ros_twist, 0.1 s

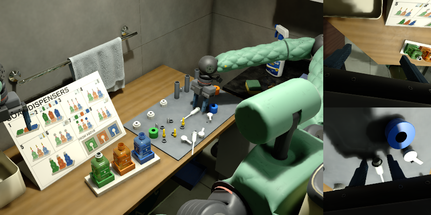R 633 -256 854, -2 20 -98, -100 -10 0, 44. L 598 557 1137, 0 0 -100, 0 -100 0, 110. Camera -268 643 1776, 64 -48 -59, -61 -80 -1

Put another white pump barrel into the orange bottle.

right_twist: {linear: {x: -0.001, y: -0.006, z: -0.033}, angular: {x: 0.00, y: 0.00, z: 0.00}}
right_gripper: {position: 0.044}
left_twist: {linear: {x: 0.000, y: 0.000, z: 0.000}, angular: {x: 0.00, y: 0.00, z: 0.00}}
left_gripper: {position: 0.110}
